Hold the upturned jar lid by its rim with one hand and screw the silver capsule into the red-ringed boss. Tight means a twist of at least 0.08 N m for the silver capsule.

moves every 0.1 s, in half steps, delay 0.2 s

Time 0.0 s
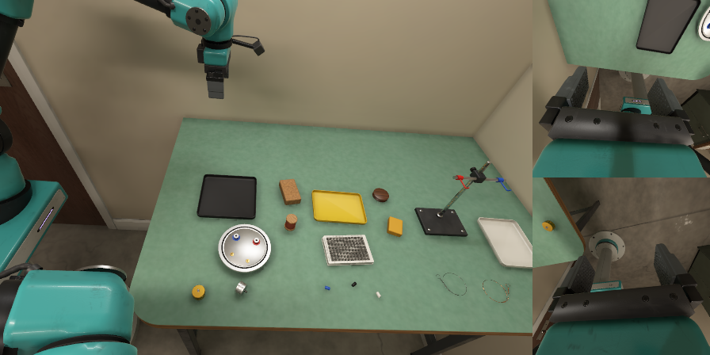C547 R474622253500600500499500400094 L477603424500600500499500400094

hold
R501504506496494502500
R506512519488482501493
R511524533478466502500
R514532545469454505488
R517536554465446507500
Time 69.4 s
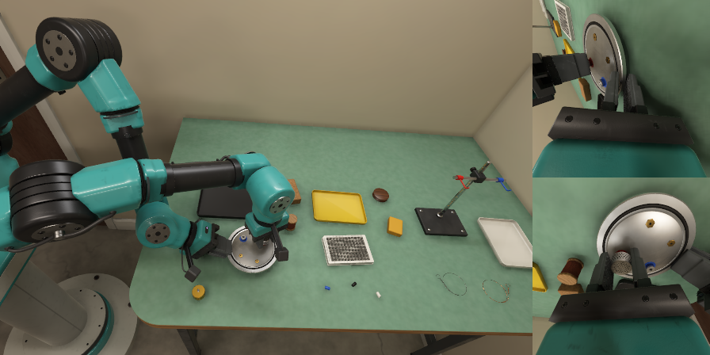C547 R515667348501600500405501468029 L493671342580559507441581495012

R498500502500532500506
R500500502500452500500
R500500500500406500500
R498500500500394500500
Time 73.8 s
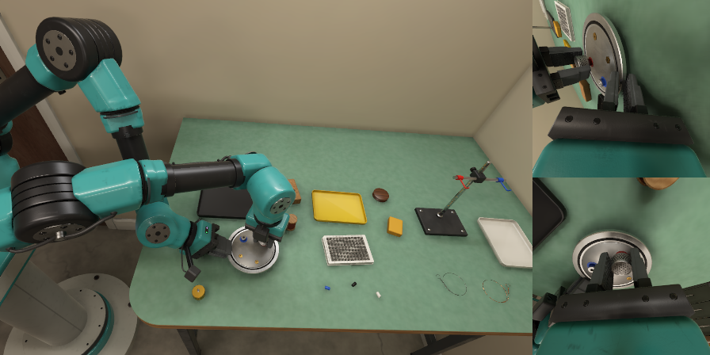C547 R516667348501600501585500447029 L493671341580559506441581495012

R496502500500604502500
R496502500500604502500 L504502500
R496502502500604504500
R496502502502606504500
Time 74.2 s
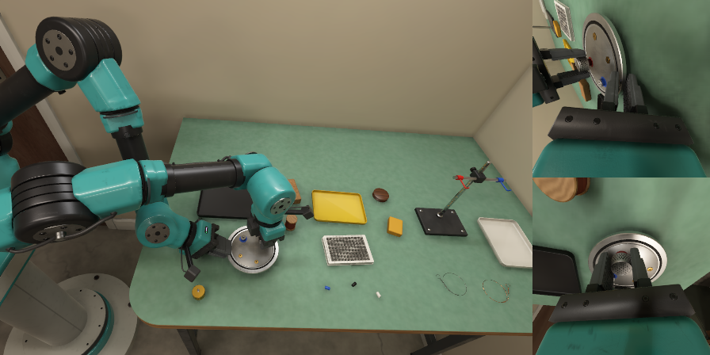C547 R516667348501600501522501402029 L492671341580559507441581495012

R496500502502606502500
R496500502500604502500
R496500502500606502500
R498500502500604502500
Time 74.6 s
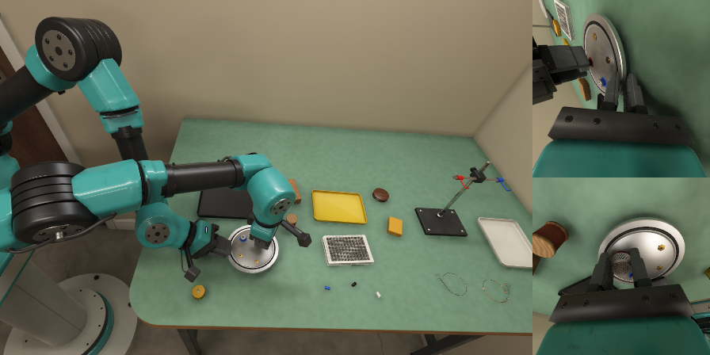C547 R516667348501600501446502416029 L492671341580559507441581495012

R498500502500604502500
R498500502500606502500 L504504502
R498500502500606502500
R498500502500566502510
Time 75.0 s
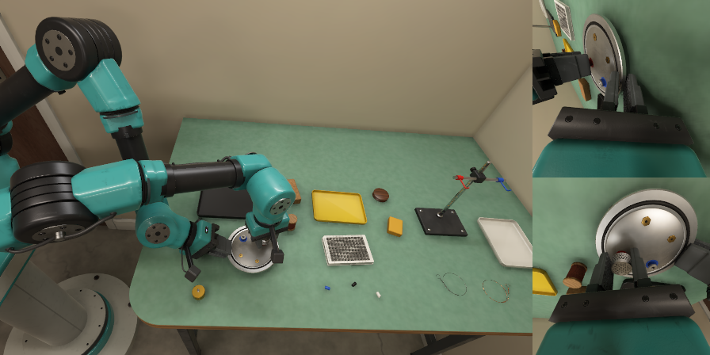C547 R515667348501600501402501479029 L493671342580559507441581495012

R498500502500482500506 L504502500
R500500502500420500500
R500500500500398500500 L502502500
R500500500502396500500
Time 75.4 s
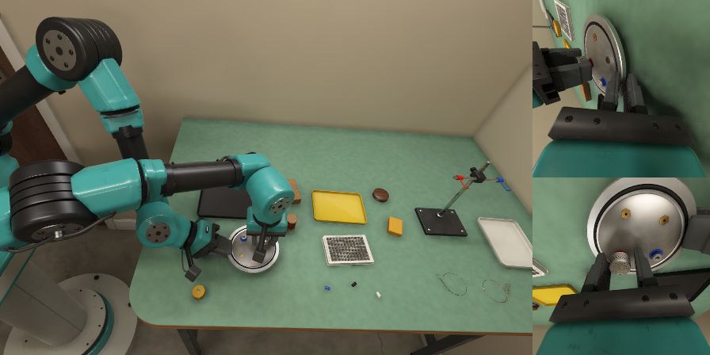C547 R515667348501600501402501479035 L493671342580559507441581495012

R500500500502394498500
R500502500500394498500 L500504500
R500500500500396500500
R500500500500396500500 L500502500
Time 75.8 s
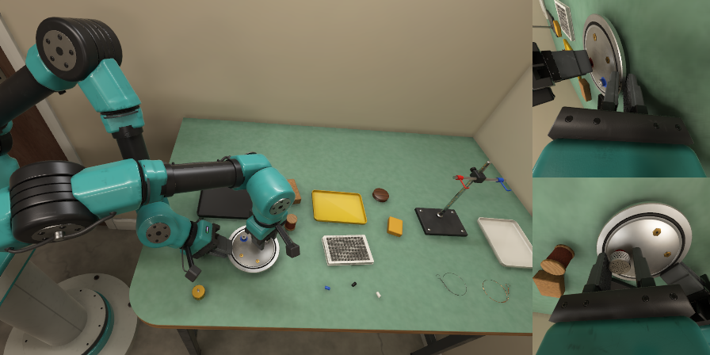C547 R515668348501600502439502421035 L493671342580559507441581495012

R500500500500396498500
R500500500500394498500
R500500500500396498500
R500500500500396500500
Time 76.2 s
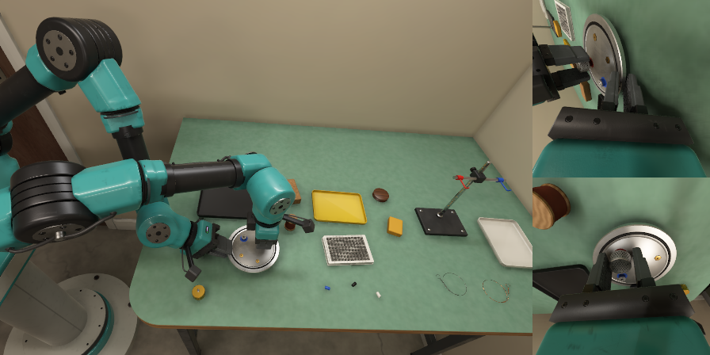C547 R515667348500600502522501403035 L493671342580559507441581495012

R500500500500394500500
R500500500500394498500
R500500500500394498500 L500504500
R500500500500396498500
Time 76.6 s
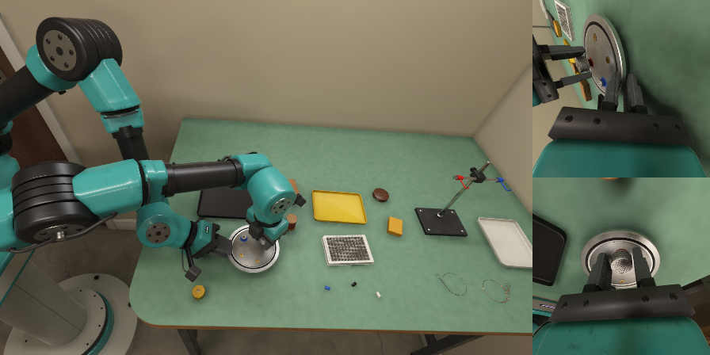C547 R515667348500600501585501448035 L493671342580559507441581495012

R500500500500396500500 L500502500
R500500500500394500500
R502502500500394498500
R500500500500394498500
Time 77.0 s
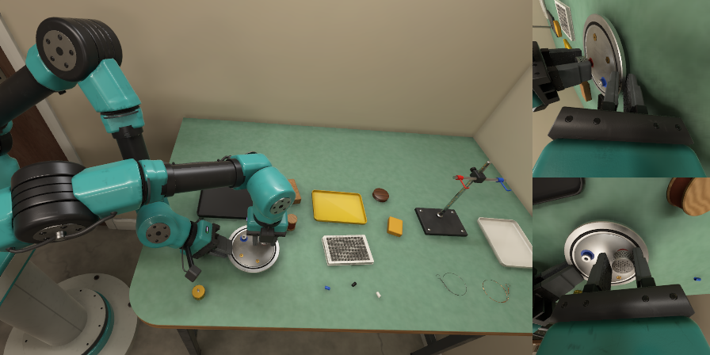C547 R515667348500600501597500523035 L493671342580559507441581495012

R500500500500394498500
R500500500500394498500
R500500500500394498500
R500500500500394500500 L500504500
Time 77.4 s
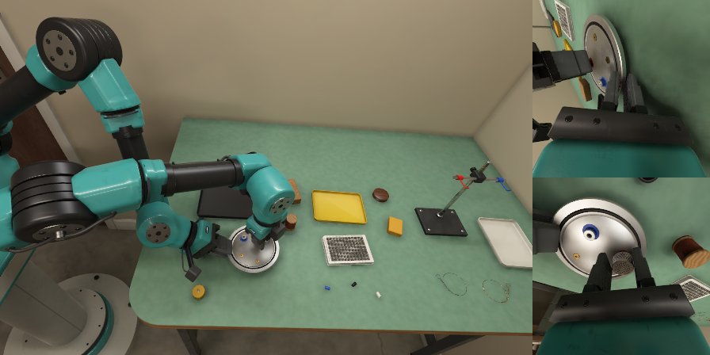C547 R515668348500600501552499585035 L493671342580559507441581495012

R502500500500408500500
R502500500500448500500 L500502500
hold
hold
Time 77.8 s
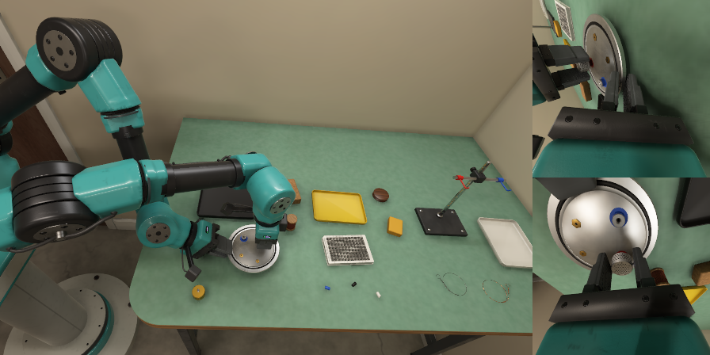C547 R515667348500600501492499600035 L493671342581559507441581495012

R500500500500544500492
R500500500500588500500
R500500500500604500500
R500500498500604500496
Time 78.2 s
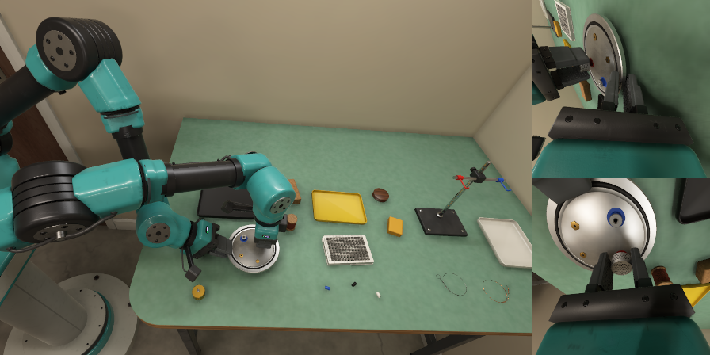C547 R515667348500600501523499597029 L493671342580559506441581495012

R500500498500606500500
R498500498500606502500
R498500498500606502500
R498500498500606502500
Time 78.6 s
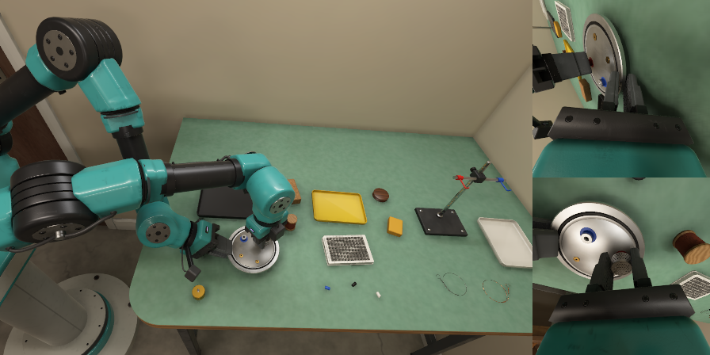C547 R515667348501600501585499553029 L493671342580559506441581496012

R498500498500604502500
R498500500500606502500
R498502500500606502500
R498502500500606502500
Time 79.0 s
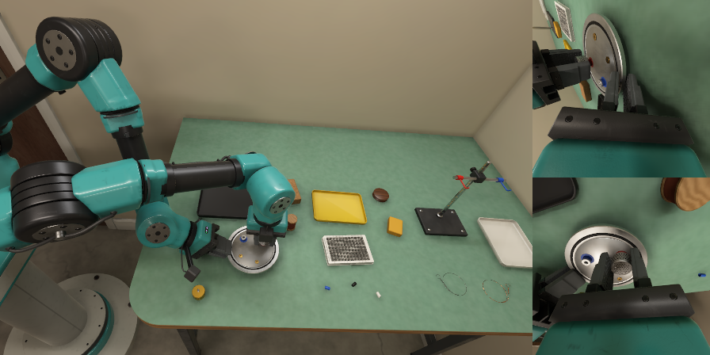C547 R516667348501600501597499476029 L493671341580559506441581496012

R496500500500606502500
R496500500500606502500
R496502500502596502500
R496502500502568502500
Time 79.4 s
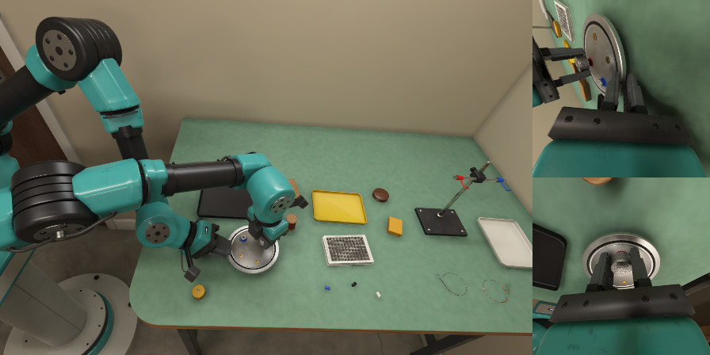C547 R516667348501600500551500414029 L493671341580559506441581495012

R496502500500544502500
R496502500500536504500
R496502502500534502500
R496502502500534502500
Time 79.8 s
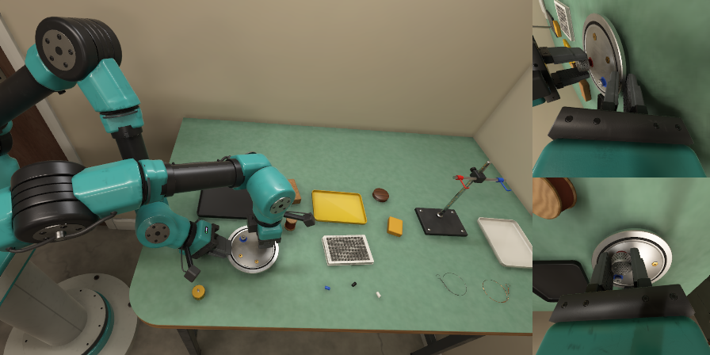C547 R516667348501600501512500401029 L492671341580559506441581495012

R496502502500538502500
R496502500500564502500
R496502502500590502500
R496502502500602502500
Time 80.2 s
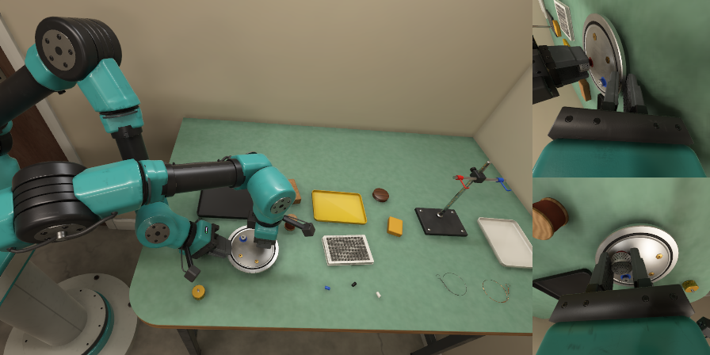C547 R516667348501600500477501403029 L492671341580559507441581495012

R498500502500606502500 L504504500500502500505
R498500502500606502500
R498500502500604502500 L504502500
R500500500500486500500
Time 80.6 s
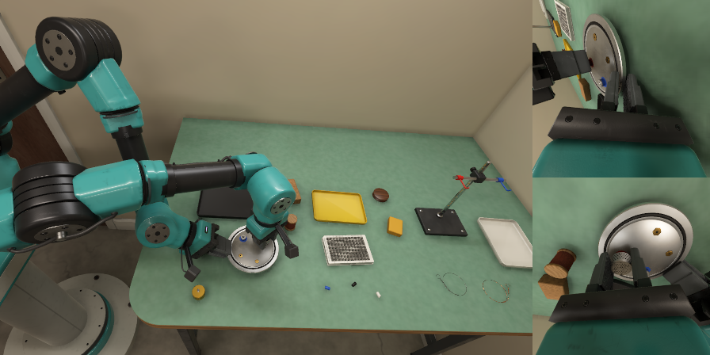C547 R515668348500600500415500447029 L493671342581559506441581495012

hold
hold
hold
hold
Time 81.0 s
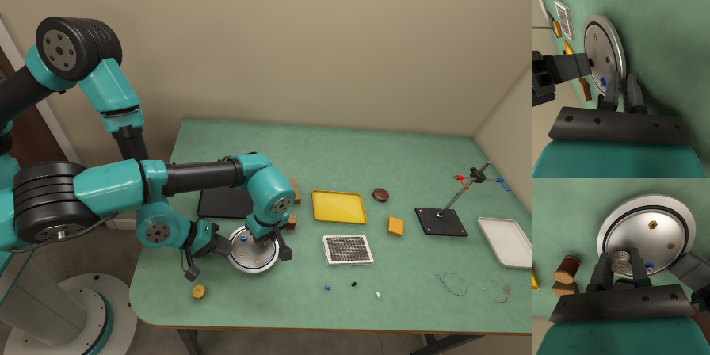C547 R516668348500600501419500442029 L493671342580559506441581496012

R500500498500510500504
R500500498500518500500
R500500500500522500500
R500500500500522500500
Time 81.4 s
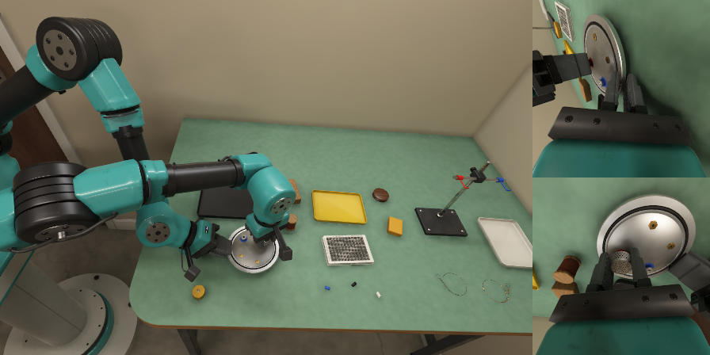C547 R516668348500600501415500447029 L493671341581559506441581496012

R500500500500522500500
R500500500500520500500
R500500500500514500500
hold
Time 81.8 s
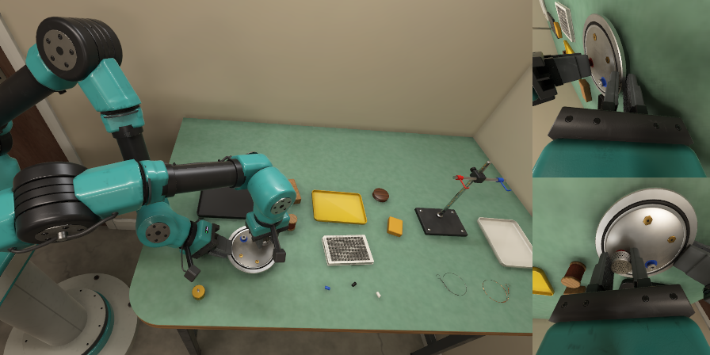C547 R516668348500600501408500460029 L493671341581559506441581496012

hold
R500500500500500500515 L502502500498498502510
R500498500500500500516 L500500500498498502505
R498490500 L494496501
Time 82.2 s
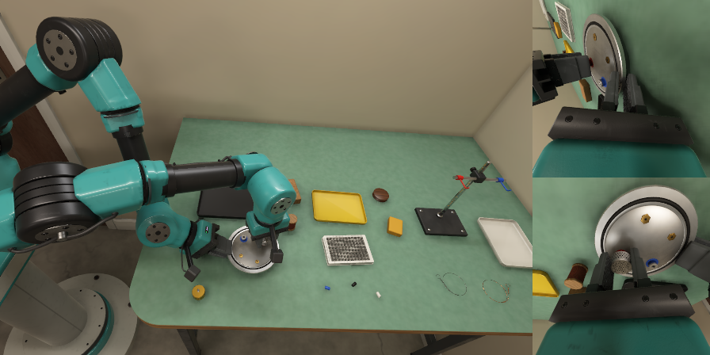C547 R516668348500600501407500462035 L493671342580559506441581495014

R496478498500500500503 L486490501500500500507
R493460489 L474474502
R490446479 L463458509500500500513
R487440465 L459448528
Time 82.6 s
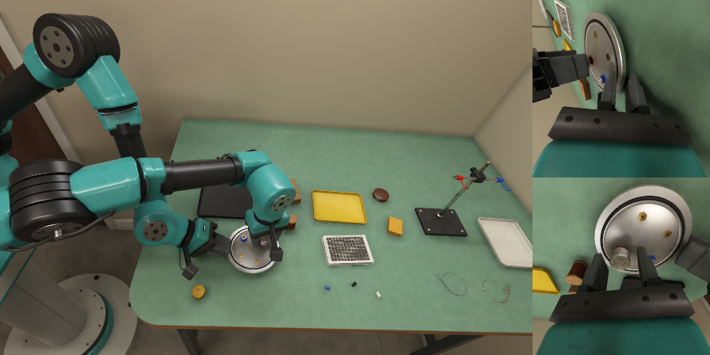C547 R515664347500600501407500462047 L491670342580560506441580495022

R486442451500500500504 L457450548500500500503
R486440438 L465460551
R484440434 L474472540
R487454447 L488486521
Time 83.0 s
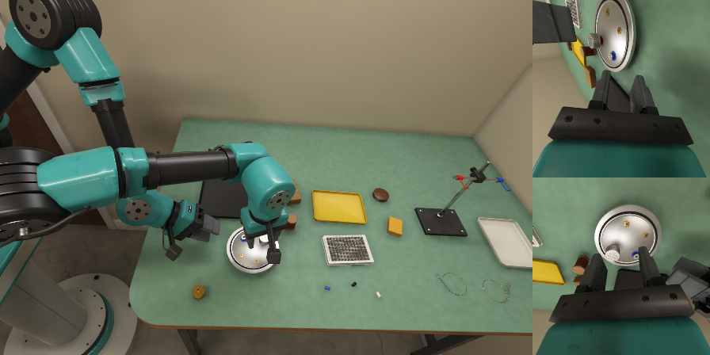C547 R512650337500600501407501462051 L481658350580559506441580495033

R491468463 L495494508
R496486482
L500500500
hold
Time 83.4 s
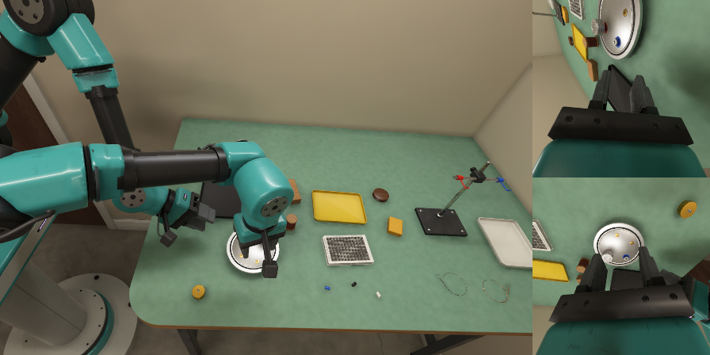C547 R509642328500600501407501462051 L479656353580559506441580495033

hold
hold
hold
hold
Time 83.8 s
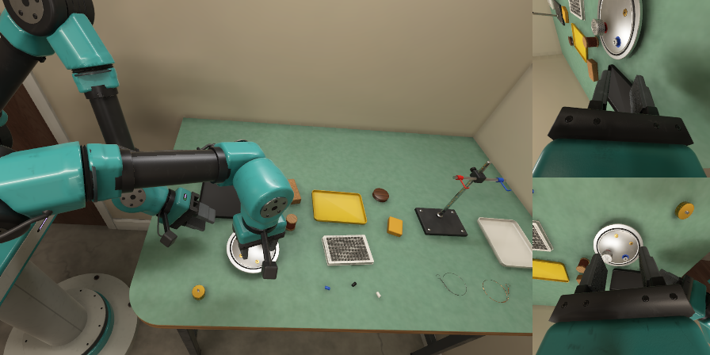C547 R509643328500600501407500462051 L479656353580559506441580495033

hold
hold
hold
hold
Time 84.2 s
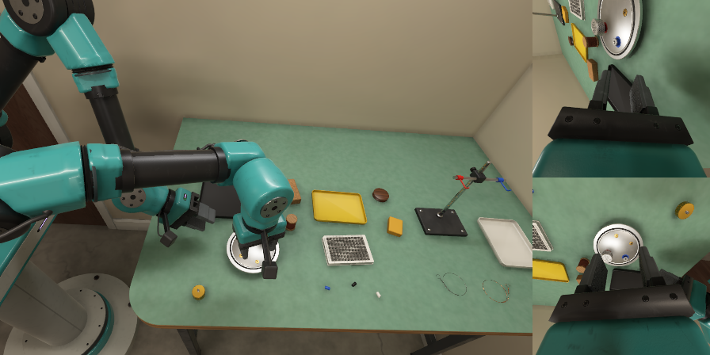C547 R509643328500600501407500462051 L479656353580559506441580495033

done
